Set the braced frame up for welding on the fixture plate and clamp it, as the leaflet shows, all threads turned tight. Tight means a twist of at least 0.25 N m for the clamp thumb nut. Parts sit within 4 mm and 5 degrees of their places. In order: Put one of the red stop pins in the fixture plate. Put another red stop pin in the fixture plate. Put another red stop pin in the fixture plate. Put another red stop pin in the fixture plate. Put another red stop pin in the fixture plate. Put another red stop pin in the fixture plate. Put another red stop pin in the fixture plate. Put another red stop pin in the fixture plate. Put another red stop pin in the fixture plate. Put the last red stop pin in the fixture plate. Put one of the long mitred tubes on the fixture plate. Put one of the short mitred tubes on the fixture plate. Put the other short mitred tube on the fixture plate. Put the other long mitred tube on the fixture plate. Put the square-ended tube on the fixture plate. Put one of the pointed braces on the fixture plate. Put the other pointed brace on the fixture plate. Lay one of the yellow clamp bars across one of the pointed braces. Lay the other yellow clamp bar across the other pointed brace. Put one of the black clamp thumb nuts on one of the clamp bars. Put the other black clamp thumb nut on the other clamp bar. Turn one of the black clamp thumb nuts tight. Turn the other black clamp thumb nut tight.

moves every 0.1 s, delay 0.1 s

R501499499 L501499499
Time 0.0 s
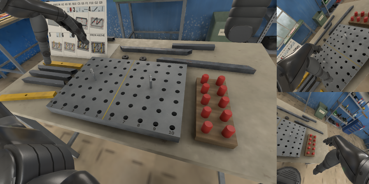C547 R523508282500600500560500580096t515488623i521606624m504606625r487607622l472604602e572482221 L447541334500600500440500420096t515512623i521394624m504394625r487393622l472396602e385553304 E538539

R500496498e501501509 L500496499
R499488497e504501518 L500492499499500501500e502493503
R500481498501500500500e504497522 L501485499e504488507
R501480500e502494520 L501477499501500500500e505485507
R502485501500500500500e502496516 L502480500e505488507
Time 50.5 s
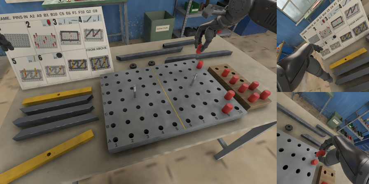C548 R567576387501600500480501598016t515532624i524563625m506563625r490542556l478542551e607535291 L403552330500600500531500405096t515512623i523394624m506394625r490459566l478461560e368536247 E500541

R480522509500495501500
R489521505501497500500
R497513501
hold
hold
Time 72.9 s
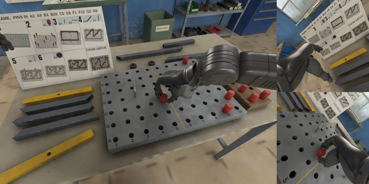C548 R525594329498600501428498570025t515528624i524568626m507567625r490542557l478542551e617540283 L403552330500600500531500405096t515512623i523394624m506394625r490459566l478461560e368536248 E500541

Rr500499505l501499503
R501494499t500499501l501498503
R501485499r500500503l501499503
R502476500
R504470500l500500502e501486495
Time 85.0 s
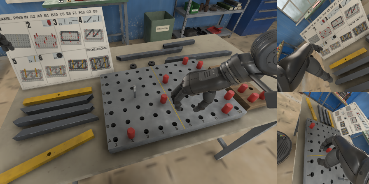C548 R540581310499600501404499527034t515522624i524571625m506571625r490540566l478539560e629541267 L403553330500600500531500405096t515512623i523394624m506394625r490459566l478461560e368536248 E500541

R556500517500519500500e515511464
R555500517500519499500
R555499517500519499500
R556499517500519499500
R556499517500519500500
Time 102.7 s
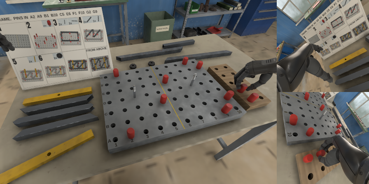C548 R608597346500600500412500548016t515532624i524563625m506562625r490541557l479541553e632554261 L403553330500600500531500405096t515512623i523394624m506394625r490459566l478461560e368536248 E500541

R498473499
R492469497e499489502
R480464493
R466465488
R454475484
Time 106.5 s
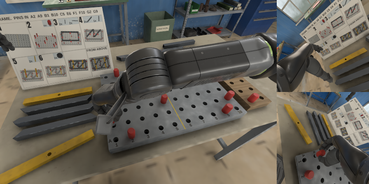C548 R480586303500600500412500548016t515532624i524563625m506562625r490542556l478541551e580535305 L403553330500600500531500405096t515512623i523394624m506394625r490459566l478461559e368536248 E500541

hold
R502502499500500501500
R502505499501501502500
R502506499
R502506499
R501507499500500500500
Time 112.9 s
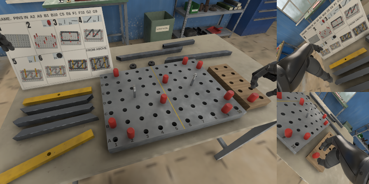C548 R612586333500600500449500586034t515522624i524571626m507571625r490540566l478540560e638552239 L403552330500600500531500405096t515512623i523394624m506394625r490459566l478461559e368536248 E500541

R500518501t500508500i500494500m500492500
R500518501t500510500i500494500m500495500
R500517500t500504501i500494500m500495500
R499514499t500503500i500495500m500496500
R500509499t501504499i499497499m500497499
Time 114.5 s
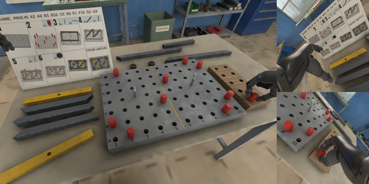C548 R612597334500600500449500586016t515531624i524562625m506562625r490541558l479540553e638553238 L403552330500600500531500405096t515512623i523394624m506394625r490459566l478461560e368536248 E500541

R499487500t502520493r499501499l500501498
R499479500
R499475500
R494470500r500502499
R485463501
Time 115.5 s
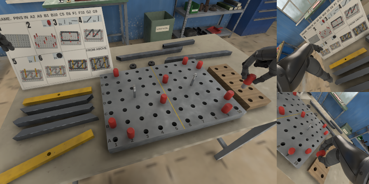C548 R594575336500600500449500586016t515531624i524562625m506562625r490543556l478541551e637550247 L403552330500600500531500405096t515512623i523394624m506394625r490459566l478461559e368536248 E500541

R445496506e490492530
R444497506e488492532
R444499506e485493535
R445499507e483494536
R445499507e479493538
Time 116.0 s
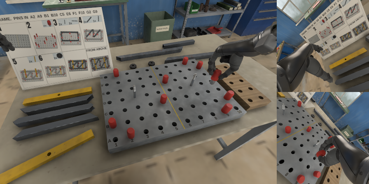C548 R565573339500600500449500586016t515531624i524562625m506562625r490543556l478541551e631547263 L403553330500600500531500405096t515512623i523394624m506394625r490459566l478461560e368535248 E500541

R445498507e476492538
R445498506e473490537
R445498506
R446499506
R445499506
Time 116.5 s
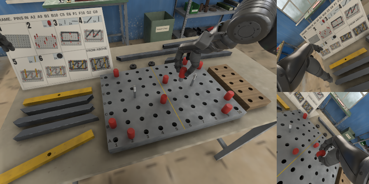C548 R537574343500600500449500586016t515531624i524562625m506562625r490543556l478541551e619543282 L403553330500600500531500405096t515512623i523394624m506394625r490459566l478461560e368536248 E500541

R445499506
R446498506e458489530
R446498506
R446498506
R446498506
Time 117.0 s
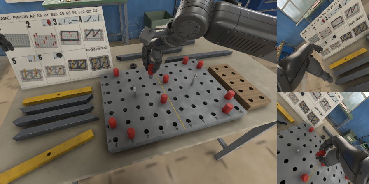C548 R509573346500600500449501586016t515531624i524562625m506562625r490543556l478541551e598538298 L403553330500600500531500405096t515512623i523394624m506394625r490459566l478461560e368536247 E500541

R447499506
R447501506e449495516
R451503505e452497512
R453505505e454499509
R457510505e457505507
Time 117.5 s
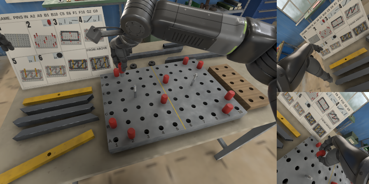C548 R482575349501600500449501586016t515531624i524562625m506562625r490543556l478541551e573536307 L403553330500600500531500405096t515512623i523394624m506394625r490459566l478461559e369536247 E500541

R461517505e460507505
R471521503
R482523501
R493518500
hold
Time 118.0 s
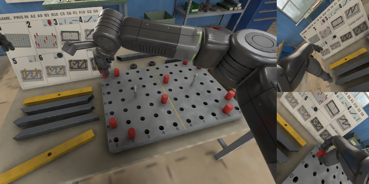C548 R467585352500600500449500586016t515531624i524562625m506562625r490543556l478541551e557540309 L404553330500600500531500405096t515512623i523394624m506394625r490459566l478461559e369535248 E500541

R501501499
hold
hold
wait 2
R502498499
R503498499
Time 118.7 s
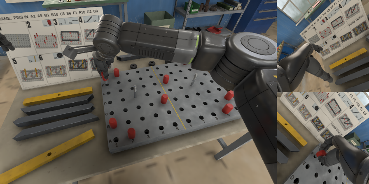C548 R466586352500600500449500586016t515531624i524562625m506562625r490543556l478541551e556542310 L404553330500600500531500405096t515512623i523394624m506394625r490459566l478461559e369535247 E500541

hold
hold
hold
R501501497
R501504496
R501506497
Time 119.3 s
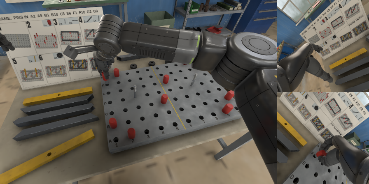C548 R467587351500600500449500586016t515531624i524562625m506562625r490543556l478541551e557542310 L404553330500600500531500405096t515512623i523394624m506394625r490459566l478461560e369535248 E500541

R501506499
R501507499
R501508499
R501511499
R501512499
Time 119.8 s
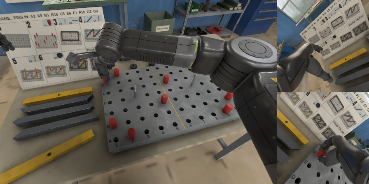C548 R467591351500600500449500586016t515531624i524562625m506562625r490543556l478541551e557544310 L404553330500600500531500405096t515512623i523394624m506394625r490459566l478461560e369535247 E500541

R501508498
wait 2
R501500499t501510497i498494498m500495498
Rt500499500i500499500m500499500
Ri500501500m500501500
Rt500499500i500502500m500502500
Rt500499500i500502500m500502500
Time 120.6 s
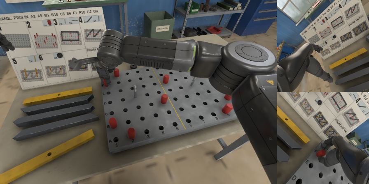C548 R467595351500600500449500586019t514529624i524563626m506563625r490543556l478541551e557546310 L404553330500600500531500405096t515512623i523394624m506394625r490459566l478461560e369535248 E500541

Rt500498500i500503500m500503500
R501498499t500494500i500506500m500506500r500498503l500500502
Rt501496500m500505500r500497504l500499503
Rr500498507l501498506
hold
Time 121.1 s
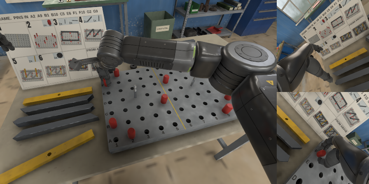C548 R467595351500600500449500586029t514525624i524569625m506569625r490541558l478541553e557547310 L404553330500600500531500405096t515512623i523394624m506394625r490459566l478461560e369535248 E500541

R501493499r500500504l500500503
R501484499i499500500r500500502l500500502
R502473500r500500502l500500502e499484498
R504465500r500500502l501499502
R512459501500502500500
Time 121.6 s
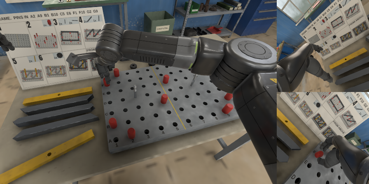C548 R467590351500600500449500586031t515524624i524570625m506570625r490540565l478540558e557544310 L404553330500600500531500405096t515512623i523394624m506394625r490459566l478461560e369535247 E500541

R525457504500505500500
R538460508500507500500t500497500i500503500m500503500
R548467510500509500500e533483493
R553477510500510500500e536487492
R556483511500511500500e537491491
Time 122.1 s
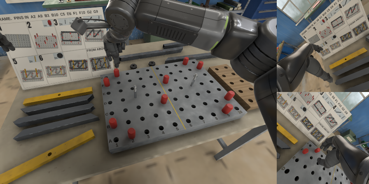C548 R480570354500600500457500590035t515522624i523572625m506572625r490540566l479539559e566534308 L404553330500600500531500405096t515512623i523394624m506394625r490459566l478461559e369535248 E500541

R558488512500511500500
R558493512500511500500
R557496512500510500500
R558498512499511500500
R559499512499511499500e531500486
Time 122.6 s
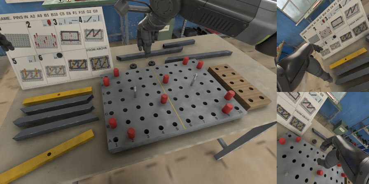C548 R508565361499600501475499597037t515521624i523573625m506573625r490540566l479539559e586533303 L403553330500600500531500405096t515512623i523394624m506394625r490459566l478461560e368536247 E500541

R559499512500511499500
R558498512500511500500
R558499511500511500500
R559499512500511500500
R558499512500511500500e521501485
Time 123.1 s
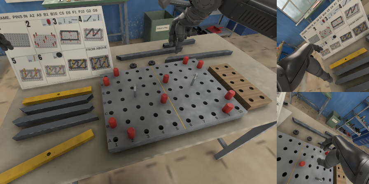C548 R538565368500600500494500600037t515521624i523573625m506573625r490540566l479539559e601534295 L403552329500600500531500405096t515512623i523394624m506394625r490459566l478461560e368535247 E500541

R558499512500511500500
R558499511500511499500
R558500511500511499500
R558499512500511500500
R556500512500511500500
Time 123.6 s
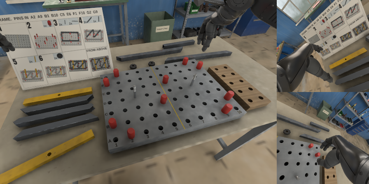C548 R567565375500600500513500599037t515521624i523573625m506573625r490540566l479539559e610537289 L403553330500600500531500405096t515512623i523394624m506394625r490459566l478461559e368536248 E500541

R555502511500511500500e507501494
R547506509501509499500
R533512506501506499500
R518513503
R508508500500501500500
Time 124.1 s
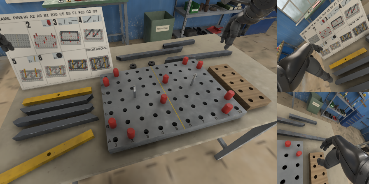C548 R591568380500600500529500596037t515521624i523573625m506573625r490540566l479539559e614538286 L403553330500600500531500405096t515512623i523394624m506394625r490459566l478461559e368536247 E500541

hold
R499498499
hold
hold
hold
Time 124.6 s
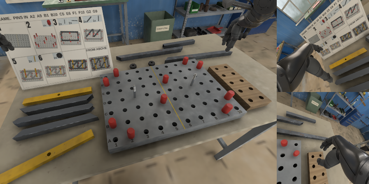C548 R593570381500600500530500595037t515521624i523573625m506573625r490540566l479539559e615540285 L403553330500600500531500405096t515512623i523394624m506394625r490459566l478461559e368536247 E500541

hold
R499499499
hold
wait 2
B500498502
B499491508
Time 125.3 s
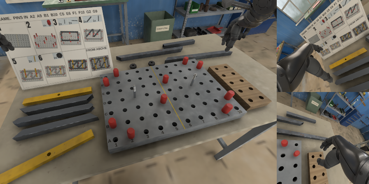C548 R593570381500600500530500595037t515521624i523573625m506573625r490540566l479539559e614540286 L403553330500600500531500405096t515512623i523394624m506394625r490459566l478461559e368536247 E500541

B497480517
R503499499 B496468526
B496458534
B495450542
B495443548
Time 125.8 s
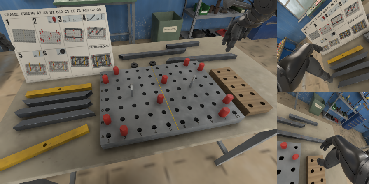C548 R594570381500600500530500595037t515521624i523573625m506573625r490540566l479539559e614540284 L404552330500600500531500405096t515512623i523394624m506394625r490459566l478461559e367535250 E500541

B495437553
B495433556
B494431558
B494429559
B495431558
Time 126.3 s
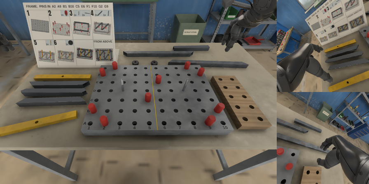C548 R593570381500600500530500595037t515521624i523573625m506573625r490540566l479539559e612540284 L403553330500600500531500405096t515512623i523394624m506394625r490459566l478461559e365536251 E500541

B495436554
B495441550
B495447544
B496454538
B496463530
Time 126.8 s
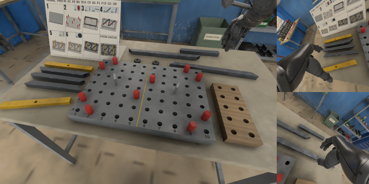C548 R592570381500600500530500595037t515521624i523573625m506573625r490540566l479539559e612540285 L403552330500600500531500405096t515512623i523394624m506394625r490459566l478461559e365536250 E500541

B497473523
B498485513
hold
hold
hold
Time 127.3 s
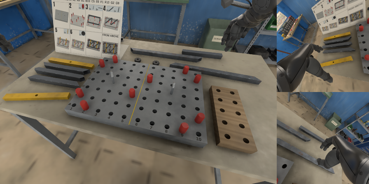C548 R592570381500600500530500595037t515521624i523573625m506573625r490540566l479539559e613539286 L403552330500600500531500405096t515512623i523394624m506394625r490459566l478461559e367536247 E500541

hold
hold
hold
hold
hold
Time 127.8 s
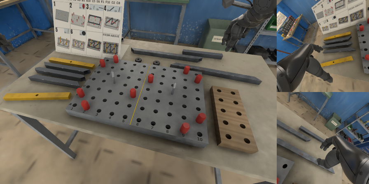C548 R593570381500600500530500595037t515521624i523573625m506573625r490540566l479539559e614540286 L403552330500600500531500405096t515512623i523394624m506394625r490459566l478461559e368536247 E500541

R500507499
R501517500
R502530500
R502538500
R502541500
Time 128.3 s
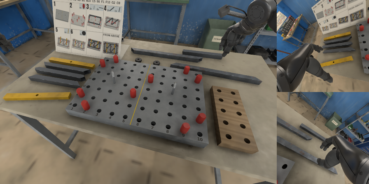C548 R593579381500600500530500595037t515521624i523573625m506573625r490540566l479539559e615542285 L403553330500600500531500405096t515512623i523394624m506394625r490459566l478461559e368536247 E500541

R502538499
R500530499e502510499
R500523499e501506499
R500511499
hold
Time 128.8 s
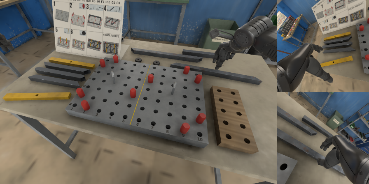C548 R593595381500600500530500595037t515521624i523573625m506573625r490540566l479539559e617549285 L403553330500600500531500405096t515512623i523394624m506394625r490459566l478461559e368536247 E500541

hold
hold
R501506499
R501512499
R502518499
R501517499501500500500t500503500i500497500m500497500
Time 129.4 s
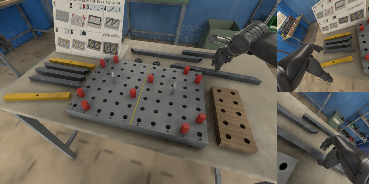C548 R594599381500600500530500595037t515521624i523573625m506573625r490540566l479539559e617551285 L403553330500600500531500405096t515512623i523394624m506394625r490459566l478461559e368536247 E500541

R501517499t500508500i500491500m500492500
R500514499t500503500i500498500m500499500
R500508499t501514497i499493498m500494498r500500498l500500498
R500502499t500502500i500496500m500496500r500499500l500500501
Rt500497500r500500501l500500501
